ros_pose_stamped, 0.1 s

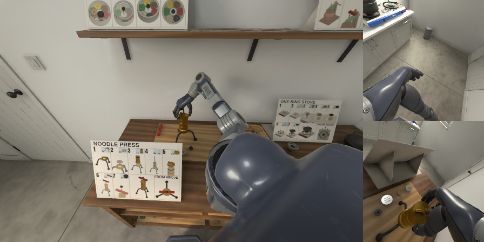R 491 -505 227, 0 1 -100, 45 89 1, 63, tips 15 8 125, 24 86 125, 7 86 125, -10 40 66, -21 39 60. L 366 458 433, 61 -37 -70, -10 -91 40, 96, tips 15 12 123, 21 -106 124, 4 -106 125, -13 -107 122, -28 -104 102. Base. Head -47 40. Camera 91 -62 689, 52 -56 -65, -73 -69 0
right_pose: {position: {x: 0.4909, y: -0.5049, z: 0.2266}, orientation: {x: 0.231, y: 0.973, z: 0.004, w: 0.001}}
right_gripper: {position: 0.0634}
right_thumb: {thumb_x: 0.0149, thumb_y: 0.0076, thumb_z: 0.1245}
right_index: {index_x: 0.0236, index_y: 0.0860, index_z: 0.1254}
right_middle: {middle_x: 0.0066, middle_y: 0.0859, middle_z: 0.1251}
right_ring: {ring_x: -0.0100, ring_y: 0.0400, ring_z: 0.0660}
right_little: {little_x: -0.0210, little_y: 0.0395, little_z: 0.0596}
left_pose: {position: {x: 0.3661, y: 0.4578, z: 0.4332}, orientation: {x: 0.922, y: 0.019, z: 0.326, w: 0.209}}
left_gripper: {position: 0.0960}
left_thumb: {thumb_x: 0.0150, thumb_y: 0.0120, thumb_z: 0.1231}
left_index: {index_x: 0.0211, index_y: -0.1056, index_z: 0.1242}
left_middle: {middle_x: 0.0040, middle_y: -0.1062, middle_z: 0.1253}
left_ring: {ring_x: -0.0126, ring_y: -0.1069, ring_z: 0.1215}
left_little: {little_x: -0.0282, little_y: -0.1044, little_z: 0.1022}
base: {forward: 0.0000, left: 0.0000, turn_left: 0.000}
head: {pan: -0.814, tilt: 0.700}

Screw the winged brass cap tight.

right_pose: {position: {x: 0.4912, y: -0.5059, z: 0.2279}, orientation: {x: 0.231, y: 0.973, z: 0.000, w: -0.002}}
right_gripper: {position: 0.0540}
right_thumb: {thumb_x: 0.0149, thumb_y: 0.0106, thumb_z: 0.1245}
right_index: {index_x: 0.0236, index_y: 0.0839, index_z: 0.1254}
right_middle: {middle_x: 0.0066, middle_y: 0.0849, middle_z: 0.1251}
right_ring: {ring_x: -0.0101, ring_y: 0.0402, ring_z: 0.0656}
right_little: {little_x: -0.0207, little_y: 0.0395, little_z: 0.0596}
left_pose: {position: {x: 0.3660, y: 0.4578, z: 0.4333}, orientation: {x: 0.922, y: 0.019, z: 0.326, w: 0.209}}
head: {pan: -0.813, tilt: 0.700}
